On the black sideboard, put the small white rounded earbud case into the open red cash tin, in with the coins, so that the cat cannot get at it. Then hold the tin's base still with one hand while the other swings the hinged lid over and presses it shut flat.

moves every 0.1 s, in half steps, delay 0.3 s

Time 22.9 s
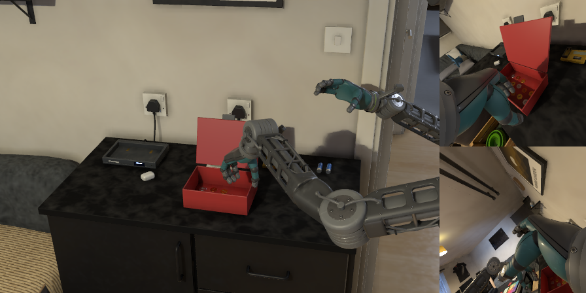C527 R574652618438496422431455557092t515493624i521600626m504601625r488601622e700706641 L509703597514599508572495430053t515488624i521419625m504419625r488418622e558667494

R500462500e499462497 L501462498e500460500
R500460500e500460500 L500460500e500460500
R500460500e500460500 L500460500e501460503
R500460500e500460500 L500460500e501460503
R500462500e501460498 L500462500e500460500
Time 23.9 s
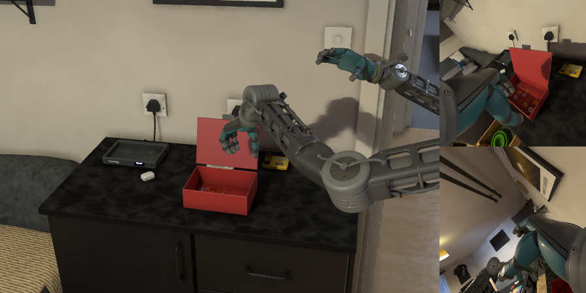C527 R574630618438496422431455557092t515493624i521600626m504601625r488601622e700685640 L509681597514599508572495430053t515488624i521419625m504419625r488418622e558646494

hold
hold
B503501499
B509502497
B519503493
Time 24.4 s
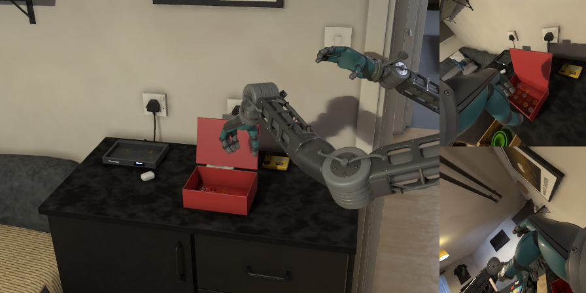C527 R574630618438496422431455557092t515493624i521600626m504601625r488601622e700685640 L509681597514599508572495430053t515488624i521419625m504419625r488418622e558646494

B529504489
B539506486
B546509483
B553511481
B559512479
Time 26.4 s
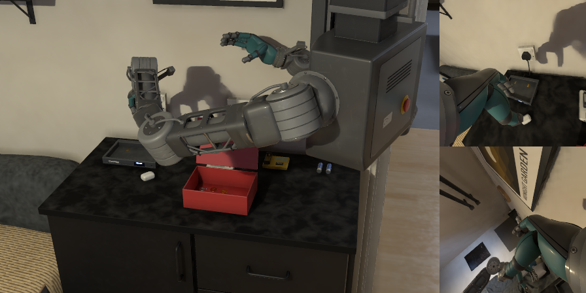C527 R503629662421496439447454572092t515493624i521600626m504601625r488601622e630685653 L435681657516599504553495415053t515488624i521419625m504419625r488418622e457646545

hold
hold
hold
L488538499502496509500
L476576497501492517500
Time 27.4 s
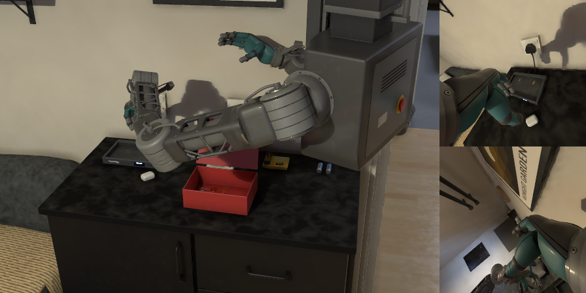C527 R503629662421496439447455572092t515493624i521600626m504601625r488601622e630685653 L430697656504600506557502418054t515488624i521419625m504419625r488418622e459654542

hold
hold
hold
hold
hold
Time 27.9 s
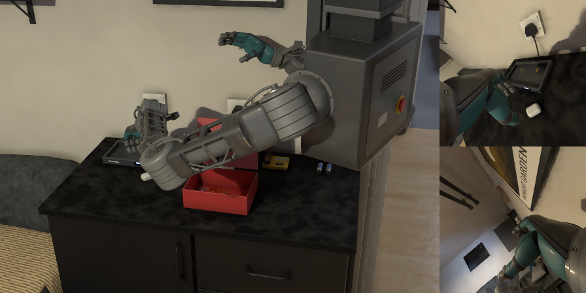C527 R503629662421496439447455572092t515493624i521600626m504601625r488601622e630685653 L428710652495600507559509420054t515488624i521419625m504419625r488418622e460659538

L502500501
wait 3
L507536511500498500500e509506513
L511574518e521518527
L514588517e527526529
L507582511t500494500i500505500m500505500r500505500e526524524
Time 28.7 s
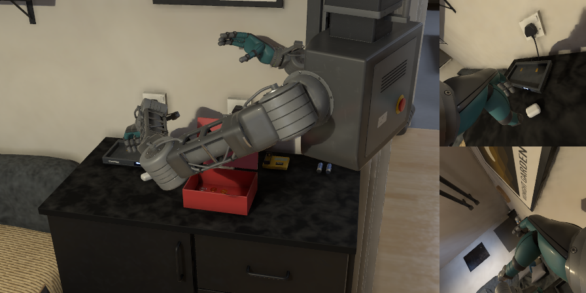C527 R502629662421496439447455572092t515493624i521600626m504601625r488601622e630685653 L429713652495600507559509420054t515488624i521419625m504419625r488418622e461660539

L500566506
L501550502i500505500m500505500r500505500
L500526500t500496500i500504500m500504500r500505500
L500510500t500496500m500501500
Lt500498500i500502500m500502500r500502500
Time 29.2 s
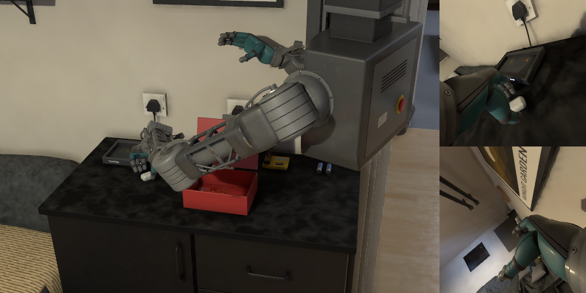C527 R503629662421496439447455572092t515493624i521600626m504601625r488601622e630685653 L431732655496600507560508420044t515483624i521423625m504424625r488423622e467665545

Lt500495500i500503500
Lt501489498i500506499m500504499r500505500
Lt501484497i500509498m500505499r500506500
Lt501485496i500509498m500506499r500507500
Lt501489497i500509498m500505499r500505500
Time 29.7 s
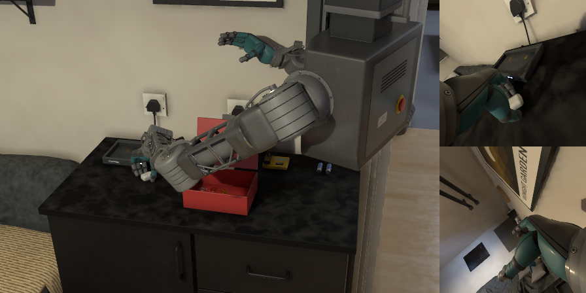C527 R503629662421496439447455572092t515493624i521600626m504601625r488601622e630685653 L431734655496600507560508420033t515477624i521429625m504427625r488427622e467665546

L500494500t501489497m500505499r500503499
L501470496t500488497i499509498r500503499
L502442492
L507422477t500487497r500501500
L512418460
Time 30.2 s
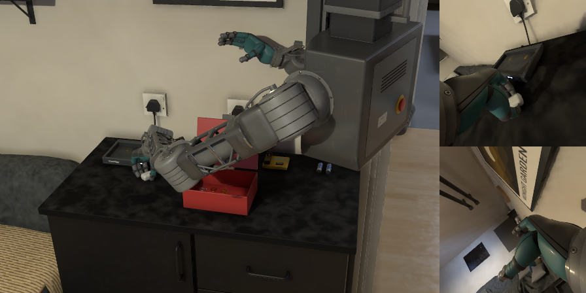C527 R503630662421496439447455572092t515493624i521600626m504601625r488601622e630685653 L431731655495600507560508420025t516472623i521432624m504431624r487433621e467665544

L518428439e466482425
L522444432
L516470453
hold
L502500501
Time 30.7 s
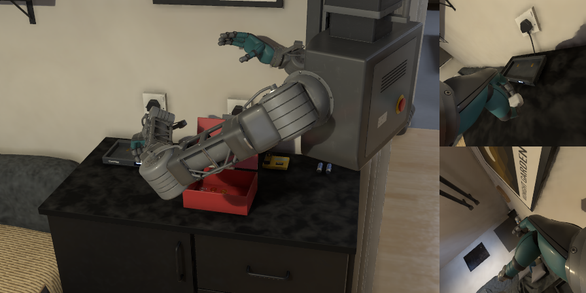C527 R503629662421496439447455572092t515493624i521600626m504601625r488601622e630685653 L434712643495600508560509420025t516472624i520432625m504432624r487433622e459661528

hold
L498500499498502499500
Lt500486496i500509498m500504499r500502499
L520498496
L556496485500502500500
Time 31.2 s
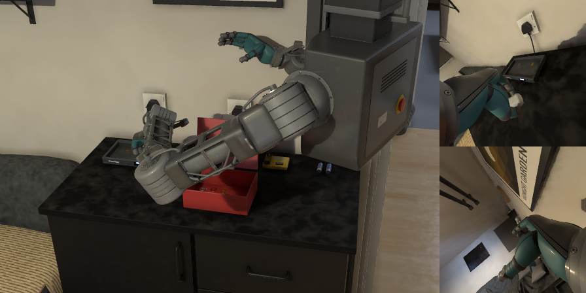C527 R503630662421496439447455572092t515493624i521600626m504601625r488601622e630685653 L435711641495600507559508420025t516472624i520432625m504432624r487433622e458661526

L582494476500504500500
L592492471500506500500
L595492468500506500500e505510470
L596494464498506499500e504508472
L593498461498506499500
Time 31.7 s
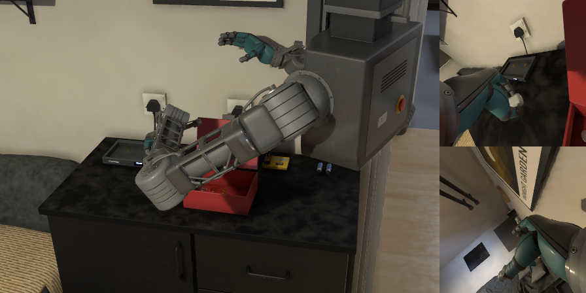C527 R503629662421496439447455572092t515493624i521600626m504601625r488601622e630685653 L450710636495600507557509418025t516472624i521432625m504432624r487433621e460664520

L592500458501506498500
L590508456499508498500
L588518457498510499500
L578536461500510500500e516518475
L563560464500508500500t499486496r501501500e518518476
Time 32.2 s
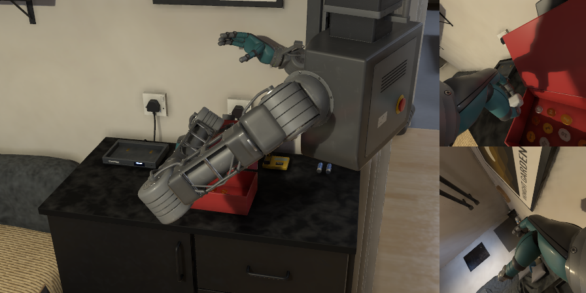C527 R503630662421496439447455572092t515493624i521600626m504601625r488601622e630685653 L475709625496600507552508415025t516472624i521432625m504432624r487433621e462667513

L541572475498506499500
L522570488
L509558497
L502544499
L500528500t500493498i500504499m500502499r500501500
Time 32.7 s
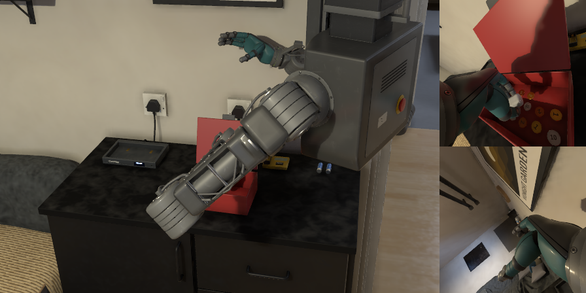C527 R503629662421496439447455572092t515493624i521600626m504601625r488601622e630685653 L490724618497600507547508412025t515472624i521432625m504432624r488433622e467673507

L500514500t501500500i500501500m500501500r500501500
Lt500502500i500498500m500498500r500498500
Lt500504500i500496500m500496500r500495500
Lt500508500i500492500m500492500r500492500
Lt500508500m500494500r500492500
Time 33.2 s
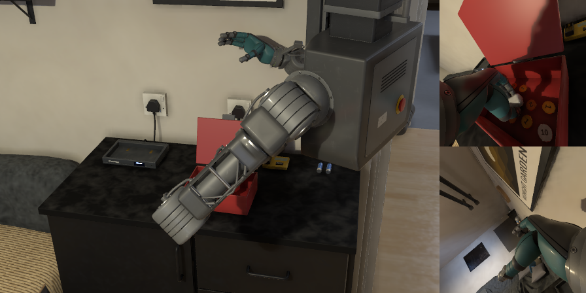C527 R502629662421496439447455572092t515493624i521600626m504601625r488601622e630685653 L490731618497600507547508412028t516474624i521431625m504431625r488433622e469675507

Li500496501m500497501
hold
hold
Lt500500501
hold
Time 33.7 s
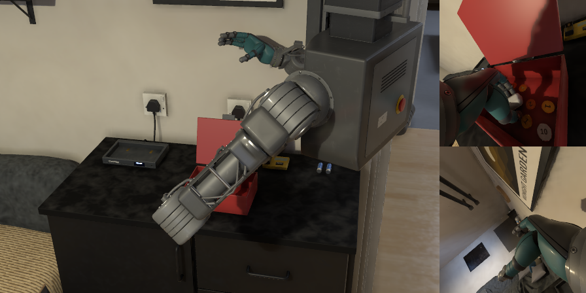C527 R503629662421496439447455572092t515493624i521600626m504601625r488601622e630685653 L490731618497600507547508412043t515482624i521423625m504424625r488423622e469675507

hold
R500530492497502489500 L500468500
R499562483493504475500e539482501 L499436502502502501500m500499500
R501584475493506469500e532502470 L503414505504508501500e472470502
R504592472491506466500e520520441 L503404505504516501500
R510592467493506467500e518522432 L503400509506522500500
R514592467495506467500e522516433 L506402514508524500500
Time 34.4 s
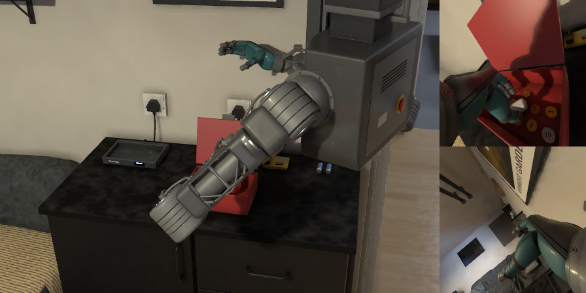C527 R503641659419505441443465575092t515493624i521600626m504601625r488601622e636684651 L491720618497600509544509411043t515482625i521424626m504424625r488423622e466672507

R517594465496504470500e525510438 L509406517508524502500
R519592464498504472500 L509410519508522502500
R523590463499504475500 L509416526508522500500
R525590464499504475500 L510422530508524500500
R527592466500502477500 L510430536508524500500
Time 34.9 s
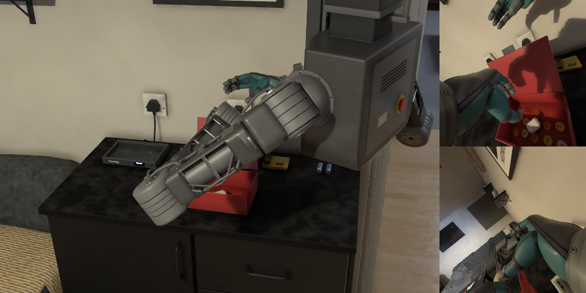C527 R506666650421525445440486579092t515493624i521600626m504601625r488601622e642688633 L492694622497599516525516404044t515482625i521424626m504423625r488423622e459662509

R529592467502502480500 L510438538508522500500
R530594469504504480500 L512448543508522500500
R529594471503504482500 L513458548506522502500
R529592473505504485500 L511470553508522502500
R530592477506504485500e517486457 L512482558508520500500
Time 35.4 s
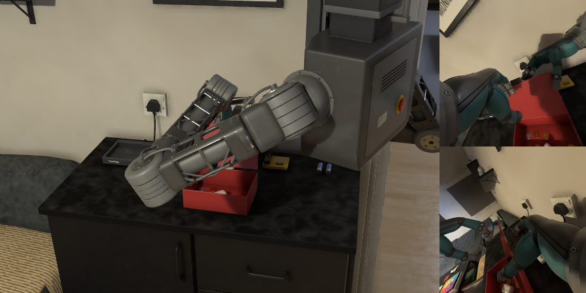C527 R514692641425541448442497581093t516493624i521600626m504601625r488601622e650684620 L495676632501597523504523403044t515482625i521424626m504423625r488423622e455655517

R527588479506504487500e513490464 L513494556506518500500
R523576486505502491500e509492476 L510500551506516500500
R514544494504502495500e504496487 L505502533504510501500
R506516495e501498496
hold
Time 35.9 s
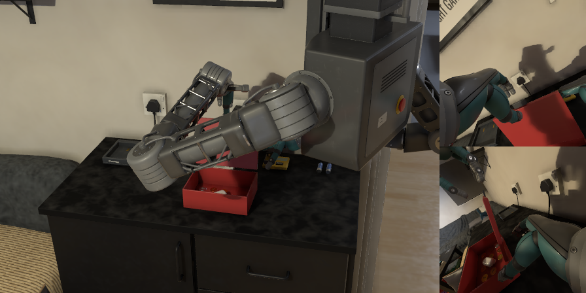C527 R521715635429552453444500583093t515493624i521600626m504601625r488601622e655681610 L499671647505596528486528405044t515482625i521424626m504423625r488423622e455653529

hold
R479514492498498499500 L497520495
R460528480498496499500 L495540490501498498500e502512478
R455534474500496500500 L492552485
R463532477 L494552486
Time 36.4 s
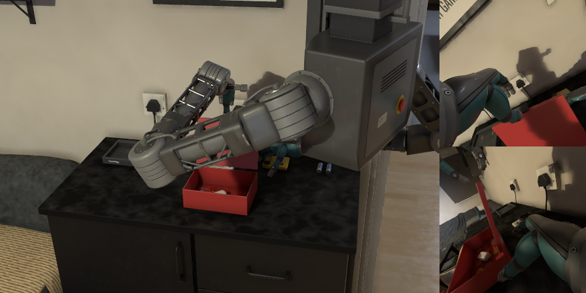C527 R521719634430553453444500583093t515493624i521600626m504601625r488601622e654682610 L499673648504596529484529406044t515482625i521424626m504423625r488423622e455654530

R474526484 L495546488
R481518488 L497536491
L497520495
hold
R500500500
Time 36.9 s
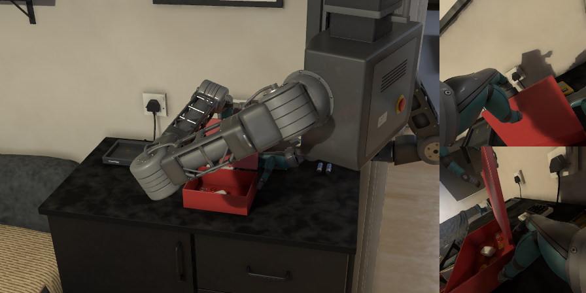C527 R512726629431553452443500582093t515493624i521600626m504601625r488601622e645688607 L497685645505596529485529406044t515482625i521424626m504423625r488423622e457658524

Rt500507500i500494500m500494500r500494500 L500500500t500494500i500506500m500505500r500505500
Rt500513500i500488500m500488500r500488500
Rt500512500i500489500m500488500r500488500 Li500507500m500505500r500505500
Rt500499500i500490500m500488500r500488500 Lt500495500i500505500m500505500r500505500
Ri500489500m500488500r500488500 Lt500497499i500503499m500501499r500505500
Ri500502500m500488500r500488500 Lt500492498i500505498m500503499r500503500
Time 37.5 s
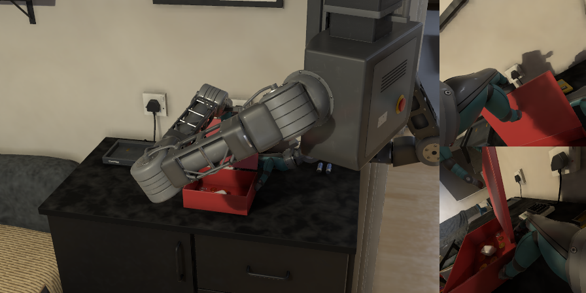C527 R512727628431553451443500582078t515498624i521591626m504592625r488592622e645688607 L497686644505596529485529406034t515478625i521429626m504428625r488427622e457658523

Rt500505501i500502500m500501500r500498500 Lt499499500i501500500m500502500
Rt501512501i500501500m500504500 Li500499501
Ri500496500 L499500496502500501500i500498501
Rm500501500 L495496475509500498500t500501500
Ri500495500 L488494450515500498500
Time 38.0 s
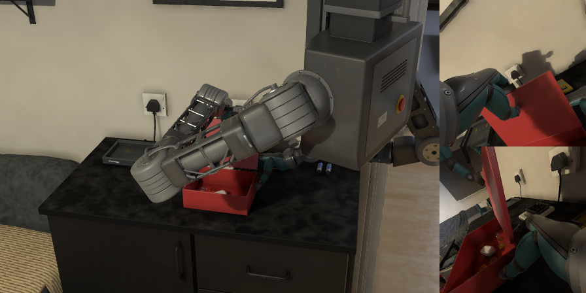C527 R512726629431553452443500582072t515496624i521588626m504578625r488578622e645688607 L497686644505596529485529406023t515471624i521435625m504432625r488432622e457658523

Ri500496500 L481500432522500496500
L478508425526500495500
Ri500497500 L479516423526500495500
L481524423526500497500
L481536430526500497500
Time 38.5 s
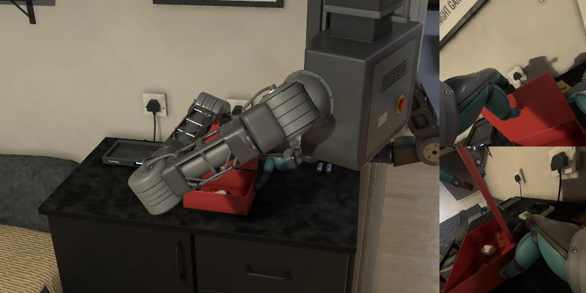C527 R512727628431553451443500582070t514500624i521587626m504583625r488581622e645688607 L495685636506592539486539409026t515474624i521433626m504432625r488432622e457659509

L482544434525500495500
L482554440525500495500
L485558444524500497500
L487560446524500497500
L486560448522500496500
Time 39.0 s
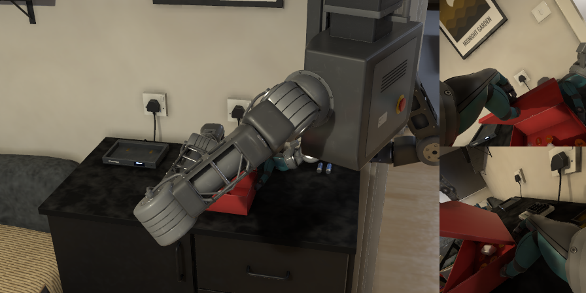C527 R512727628431553451443500582070t514500624i521587626m504583625r488581622e645688607 L489694615510578562488562423026t515474624i521433626m504432625r488432622e467657477

L485564452521500498500
L489568459520500497500
L493566475518500497500
L495558488513500498500
Rt501507501 L499546498
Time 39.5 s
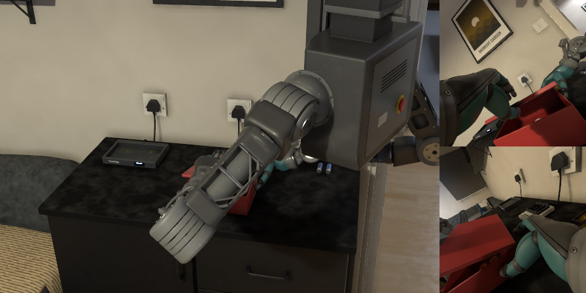C527 R512727628431553451443500582070t514500624i521587626m504583625r488581622e645688607 L486710602512563577490577437026t515474624i521433626m504432625r488432622e475660469

L500532500
L500522500498500499500
Rt501508501 Lm500504499
Li500505499m500506499
Li500506499m501507499r500502499
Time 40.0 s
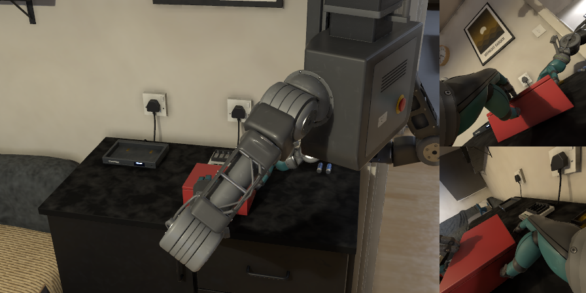C527 R512726628431553451443500582070t514499624i521587626m504583625r488581622e645687607 L485720599513555582491583445030t515474624i521430626m504428626r488431622e477665472

R499498502t501506501i500498500 L500512500t500508500i500498499m501500499r500495499
R510494509t500502500i500499500 L498498491t500512500i500493499m501495499r500492499
R524484518t500499500i500501500m500501500r500501500 L494482477i500492499m500494499r500489500
R538462528t500495500i500505500m500504500r500504500 L486464450i500494500m500495500
R545444532t500488499i500514500m500517500r500517500 L480456427i500497500r500497500
R545434530t501494500e548464522 L480448421i500500501
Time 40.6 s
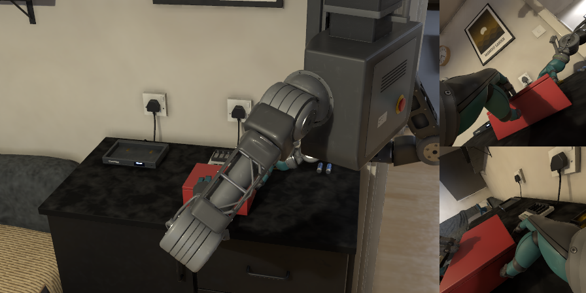C527 R513726630431553451443500582068t514501625i521586625m504583625r488581622e647686609 L485720598513556582491583444042t515482624i521424625m505425625r487425621e477663470

R542434527t501498500r500514500e542464521 L483442430r500501500
R524456518e527476514 L490460457i500501500
Re508492507
R499498502
hold
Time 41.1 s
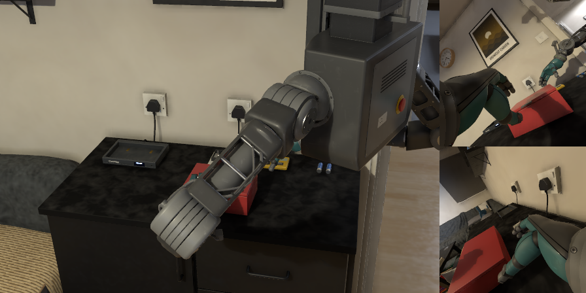C527 R524711637431553452443500582092t515492624i521600625m504600625r487599622e658678614 L480708580513557581492582443050t515486624i521420626m504420625r487420621e475643458

hold
hold
hold
hold
hold
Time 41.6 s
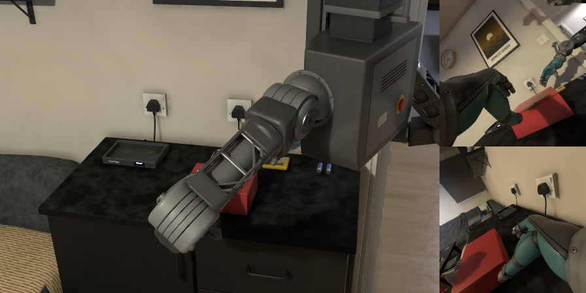C527 R525710638431553451443500582092t515493625i521600625m504600625r487601622e658678615 L480707579513557581492582444050t515486624i521421625m504420625r487420621e475643458

hold
hold
hold
hold
hold
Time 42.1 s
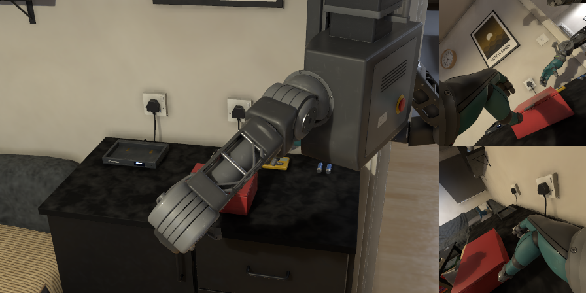C527 R525710638431553451443500582092t515493625i521600625m504600625r487601622e658678615 L480707579513557581492582444050t515486624i521421625m504420625r487420621e475643458

done
